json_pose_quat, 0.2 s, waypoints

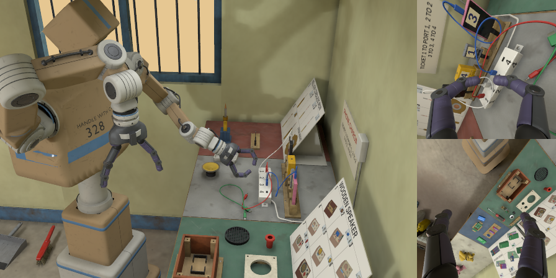R 342 -260 1251, 0 0 -100, 64 77 0, 126, tips 0 -74 146, 0 74 147. L 492 381 918, 84 17 -52, -36 -55 -75, 21, tips 0 19 130, 0 -18 131. Base. Camera 858 -1057 1854, -32 82 -48, 93 36 -1
{"right": {"position": [0.342, -0.260, 1.251], "rotation": [0.000, -0.342, -0.940, 0.000], "gripper": 0.126, "thumb": [0.000, -0.074, 0.146], "index": [0.000, 0.074, 0.147]}, "left": {"position": [0.492, 0.381, 0.918], "rotation": [0.293, -0.788, 0.375, -0.391], "gripper": 0.021, "thumb": [0.000, 0.019, 0.130], "index": [0.000, -0.018, 0.131]}, "base": [0.000, 0.000, 0.000]}

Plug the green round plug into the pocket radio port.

{"left": {"position": [0.492, 0.370, 0.920], "rotation": [0.314, -0.749, 0.474, -0.341], "thumb": [0.000, 0.020, 0.131]}}
